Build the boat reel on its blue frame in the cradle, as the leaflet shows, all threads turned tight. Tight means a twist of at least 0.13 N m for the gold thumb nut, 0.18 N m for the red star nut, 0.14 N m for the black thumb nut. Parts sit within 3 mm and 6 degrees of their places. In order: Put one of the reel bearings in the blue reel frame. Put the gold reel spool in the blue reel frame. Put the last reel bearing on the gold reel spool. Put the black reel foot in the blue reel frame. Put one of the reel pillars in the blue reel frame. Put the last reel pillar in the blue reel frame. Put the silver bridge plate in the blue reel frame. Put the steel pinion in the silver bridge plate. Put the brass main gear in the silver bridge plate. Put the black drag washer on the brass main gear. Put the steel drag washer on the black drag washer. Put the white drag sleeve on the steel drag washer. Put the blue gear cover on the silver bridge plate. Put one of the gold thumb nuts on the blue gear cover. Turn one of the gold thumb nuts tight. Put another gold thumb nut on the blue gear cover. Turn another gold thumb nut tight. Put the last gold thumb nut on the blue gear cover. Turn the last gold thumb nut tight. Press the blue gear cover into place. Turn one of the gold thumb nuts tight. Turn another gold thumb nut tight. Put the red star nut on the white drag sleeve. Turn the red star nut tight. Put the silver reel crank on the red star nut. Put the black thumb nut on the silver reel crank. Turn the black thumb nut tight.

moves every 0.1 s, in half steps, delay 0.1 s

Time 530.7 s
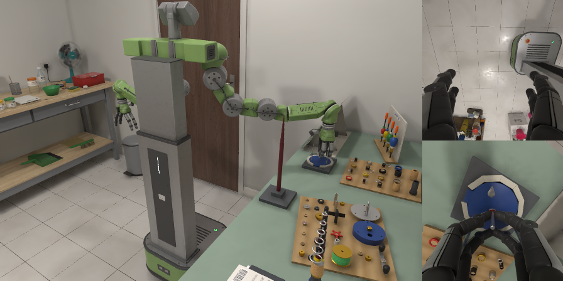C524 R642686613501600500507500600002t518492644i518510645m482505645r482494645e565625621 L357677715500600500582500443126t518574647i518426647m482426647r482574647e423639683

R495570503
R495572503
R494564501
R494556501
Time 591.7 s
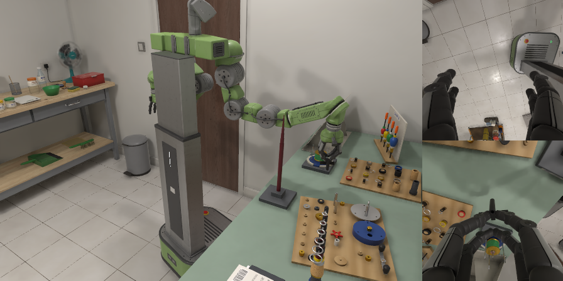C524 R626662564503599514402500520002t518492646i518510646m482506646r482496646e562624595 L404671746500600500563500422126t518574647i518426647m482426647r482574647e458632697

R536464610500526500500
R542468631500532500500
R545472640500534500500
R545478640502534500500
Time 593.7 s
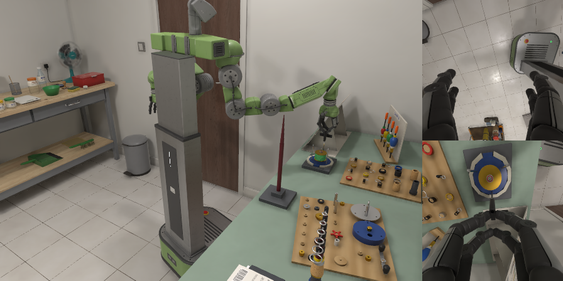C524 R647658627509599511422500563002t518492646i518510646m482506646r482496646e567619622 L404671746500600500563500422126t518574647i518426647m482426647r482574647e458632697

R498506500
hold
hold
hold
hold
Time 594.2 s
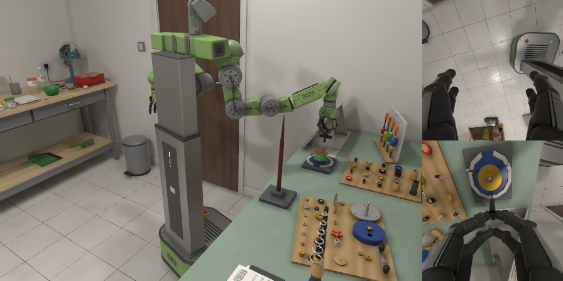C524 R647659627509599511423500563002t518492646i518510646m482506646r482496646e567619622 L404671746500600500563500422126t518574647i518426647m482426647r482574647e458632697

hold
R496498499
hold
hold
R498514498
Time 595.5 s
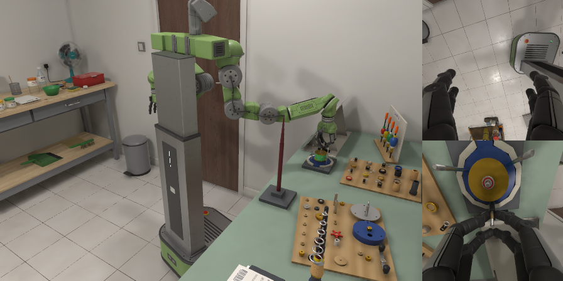C524 R647680628509599511423500563002t518492646i518510646m482506646r482496646e565629622 L404671746500600500563500422126t518574647i518426647m482426647r482574647e458632697

R496502499t500499500i500501500m500501500r500499500
Rt500499500m500501500r500499500
Rt500499500i500502500m500502500r500498500
Rt500498500i500502500m500502500r500498500
Rt500496500i500505500m500505500r500494500
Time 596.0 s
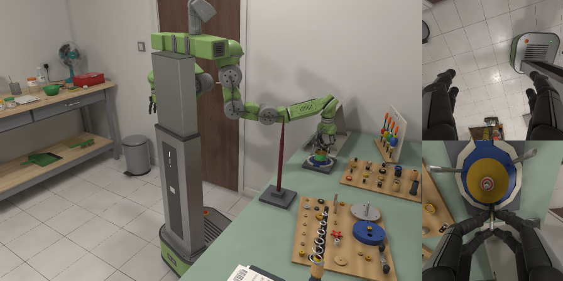C524 R647681627509599511423500563008t518489647i518513647m482509646r482493646e565630622 L404671746500600500563500422126t518574647i518426647m482426647r482574647e458632697

Rt500495499i500504500m500505500r500493500
Rt501497500i500502500
Rm500503501r500496501
Ri500499500
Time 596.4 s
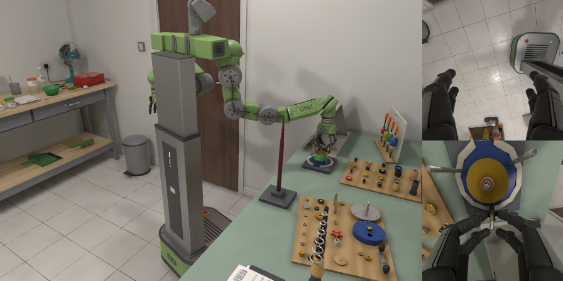C524 R647681627509599511423500563015t518485646i518516647m482513646r482487646e565630622 L404671746500600500563500422126t518574647i518426647m482426647r482574647e458632697

hold
Rr500499500
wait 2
R498476500
R498452500
R498428500
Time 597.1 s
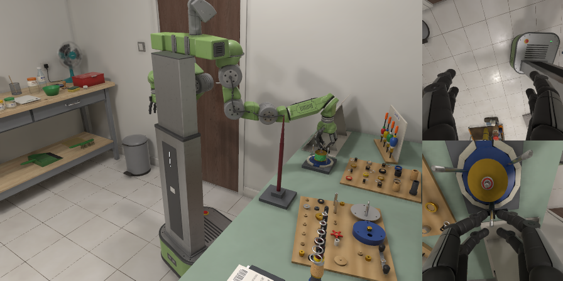C524 R647676627509599511423500563014t519485647i518515647m482515647r482485647e565628622 L404671746500600500563500422126t518574647i518426647m482426647r482574647e458632697

R497420495t500498500i500502500m500503500r500498500
R494430479500508500500t500497500i500503500r500497500
R489456456500520502500
R482478414497538504500
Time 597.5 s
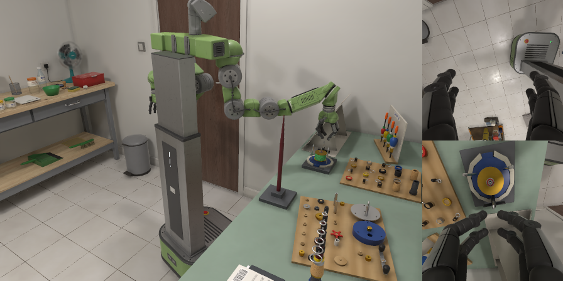C524 R646663623510599510427500568019t519482647i518517647m482517647r482483647e566622620 L404671746500600500563500422126t518574647i518426647m482426647r482574647e458632697

R476490378497552506500
R470498353497562506500
R468506342497568506500
R469514338497570506500
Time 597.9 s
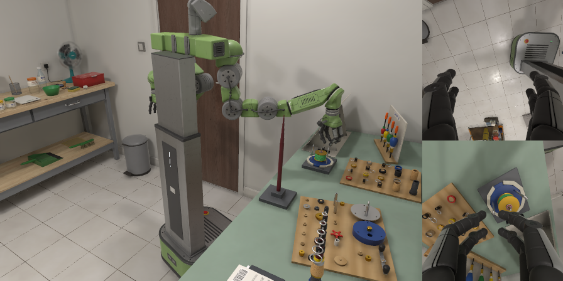C524 R641663595509599505462499592020t519482647i518518647m482518647r482482647e563620611 L404671746500600500563500422126t518574647i518426647m482426647r482574647e458632697

R471518339497570506500
R471520339497568506500
R471520339497568506500
R469522336499570506500e520484420
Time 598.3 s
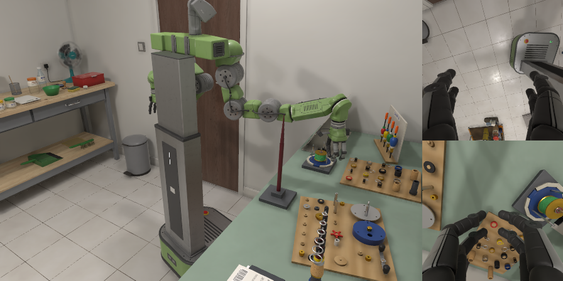C524 R636666565506600501504499600020t519482647i518518647m482518647r482482647e564618601 L404671746500600500563500422126t518574647i518426647m482426647r482574647e458632697

R471520341499570506500
R471522347499566506500
R473522359499560504500
R479532395500546502500
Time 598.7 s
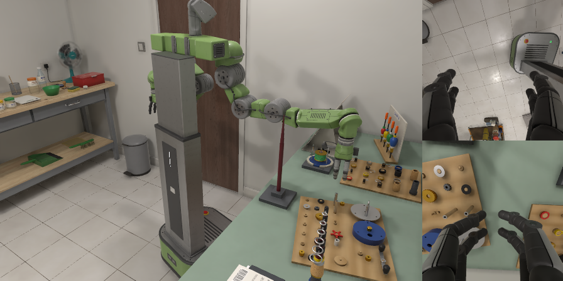C524 R630672532501600500551499586020t519482647i518518647m482518647r482482647e569613583 L404671746500600500563500422126t518574647i518426647m482426647r482574647e458632697

R487534433498530500500
R495524471
hold
R502500502498500500500
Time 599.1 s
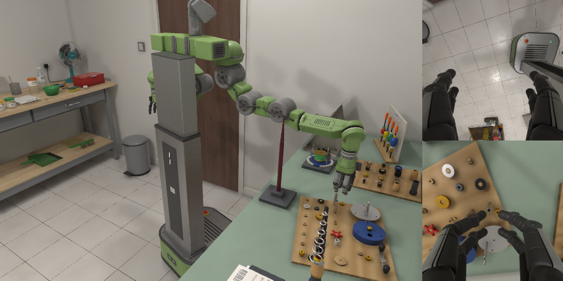C524 R628677520500600501566500575020t519482647i518518647m482518647r482482647e572608572 L404671746500600500563500422126t518574647i518426647m482426647r482574647e458632697

R500498502
hold
hold
hold
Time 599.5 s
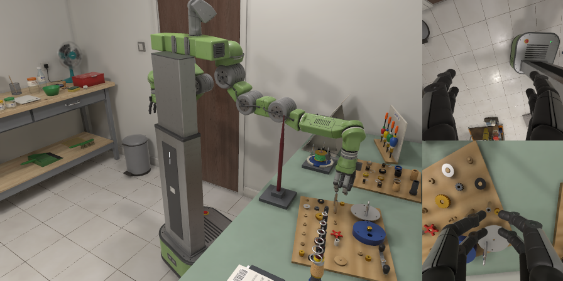C524 R628677520500600500566500575020t519482647i518518647m482518647r482482647e572608572 L404671746500600500563500422126t518574647i518426647m482426647r482574647e458632697

R499498504
R501498504
hold
hold
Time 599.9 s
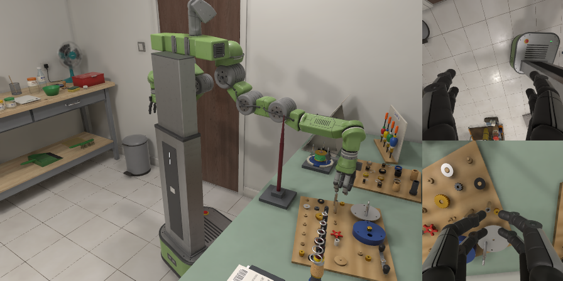C524 R628677520500600500566500575020t519482647i518518647m482518647r482482647e572608572 L404671746500600500563500422126t518574647i518426647m482426647r482574647e458632697

hold
R490498496
R485498491
R487498494
hold
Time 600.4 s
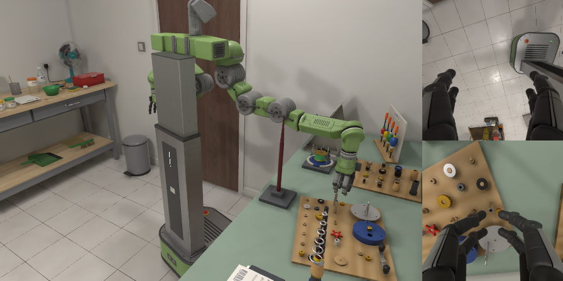C524 R627678519500600500566500575020t519482647i518518647m482518647r482482647e571608572 L404671746500600500563500422126t518574647i518426647m482426647r482574647e458632697

hold
hold
R498508502
R498518502
R496528501
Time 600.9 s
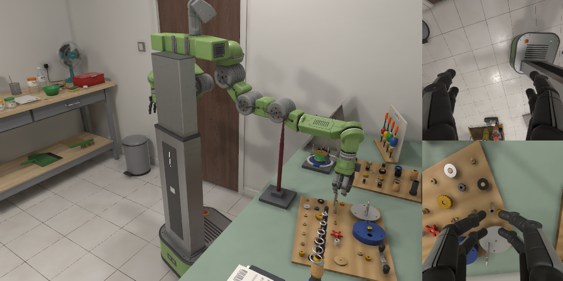C524 R626679519500600500566500575020t519482647i518518647m482518647r482482647e571609572 L404671746500600500563500422126t518574647i518426647m482426647r482574647e458632697

R498530502
R498524502
R498514502t500504500i500497500m500496500r500503500
Rt500506500i500495500m500494500r500506500
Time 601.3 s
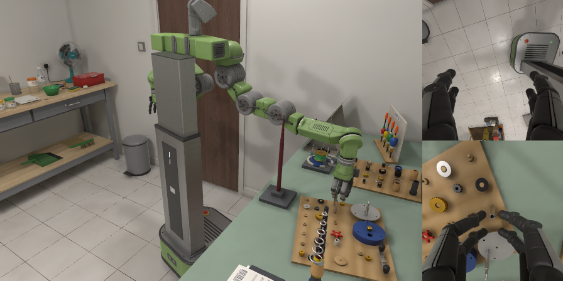C524 R626685519500600500566500575020t519482647i518518647m482518647r482482647e571611572 L404671746500600500563500422126t518574647i518426647m482426647r482574647e458632697

Ri500495500
Rt500506500i500494500m500494500r500506500
Rt500506500i500494500m500494500r500506500
Rt500506500i500494500m500494500r500506500
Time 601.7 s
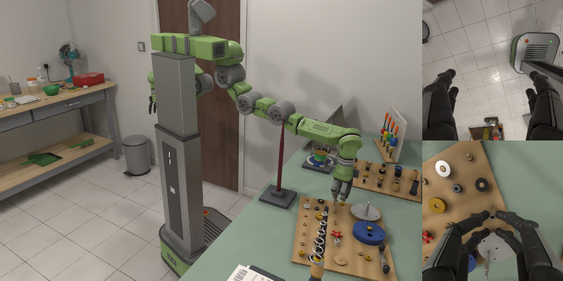C524 R626685519500600500566500575007t519489647i518513647m482510647r482489647e571612572 L404671746500600500563500422126t518574647i518426647m482426647r482574647e458632697

Rt500500499i500499499m500494499r500506499
Rt500504498i500494497m500497498r500503498
Rt500507496i500489495m500493496r500506496
Rt500512495i500485494m500489494r500511494
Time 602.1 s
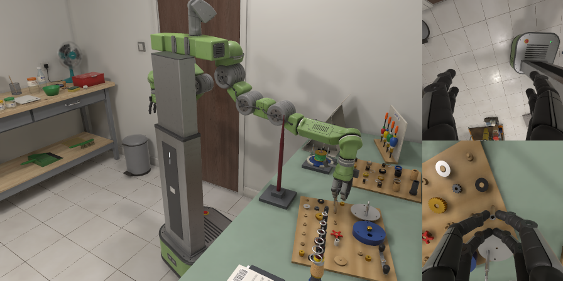C524 R626685519500600500566500575007t519489647i518512647m482507647r482493646e571612572 L404671746500600500563500422126t518574647i518426647m482426647r482574647e458632697

Ri500484493m500488494r500512494
Rr500511495
hold
hold
R498476500
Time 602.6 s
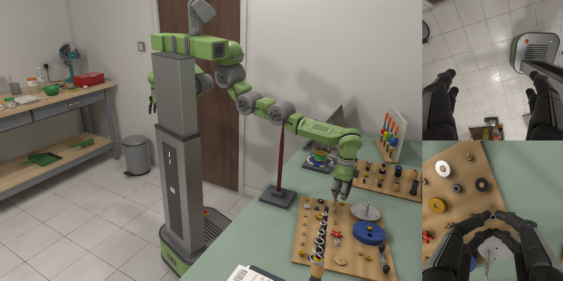C524 R626685519500600500566500575005t519490647i518511647m482505645r482494645e571612572 L404671746500600500563500422126t518574647i518426647m482426647r482574647e458632697

R499454504
R503438519
R507440542
R517444578
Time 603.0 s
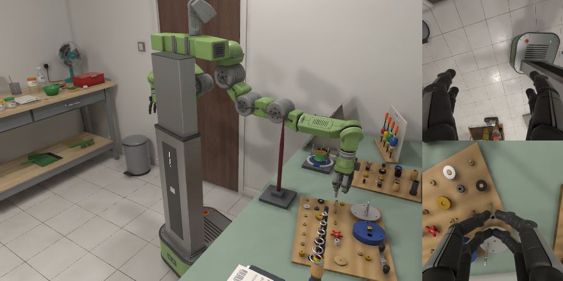C524 R627676521500600500566500575005t519490647i518511647m482505645r482494645e570609573 L404671746500600500563500422126t518574647i518426647m482426647r482574647e458632697

R525452612e495508566
R532458633e497512575
R534462642
R536464646502498500500
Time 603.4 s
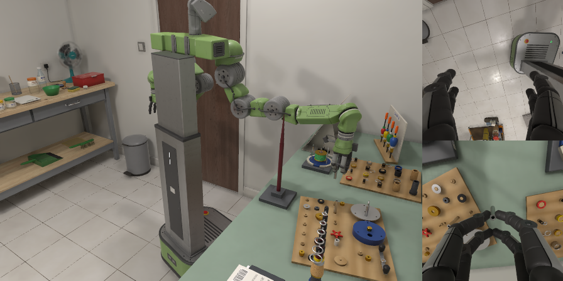C524 R633665548501600499566500575005t519490647i518511647m482505645r482494645e569611590 L404671746500600500563500422126t518574647i518426647m482426647r482574647e458632697

R536464646e504498570
R536462646e509494564
R536462646
R533462640
